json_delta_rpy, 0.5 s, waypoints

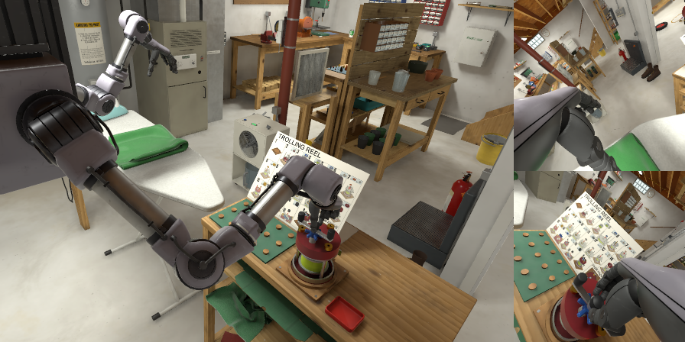R 549 -470 207, 0 0 -100, 92 39 -1, 21, tips 15 28 124, 22 64 125, 5 64 125, -11 40 65, -27 38 59. L 593 425 416, 0 0 -100, -100 0 0, 96, tips 15 12 123, 26 -105 124, 5 -106 125, -16 -106 122, -40 -102 103. Base. Camera -108 -871 805, 61 61 -51, 73 -68 7

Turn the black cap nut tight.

{"right": {"position": {"x": 0.3, "y": -0.3, "z": 0.4}, "rotation": {"roll": 0.4, "pitch": -0.2, "yaw": 1.6}, "grip": 0.00, "thumb": {"thumb_x": 3.5, "thumb_y": 26.3, "thumb_z": -9.6}, "index": {"index_x": -1.3, "index_y": -14.1, "index_z": -4.7}, "middle": {"middle_x": 0.0, "middle_y": -14.4, "middle_z": -5.8}, "ring": {"ring_x": 0.0, "ring_y": 0.1, "ring_z": -2.1}, "little": {"little_x": 0.0, "little_y": 0.0, "little_z": -2.4}}, "left": {"position": {"x": 0.2, "y": -0.1, "z": -0.2}, "thumb": {"thumb_x": 0.0, "thumb_y": -0.1, "thumb_z": 0.0}}, "base": {"forward": 0.0, "left": -0.1, "turn_left": 0.0}}
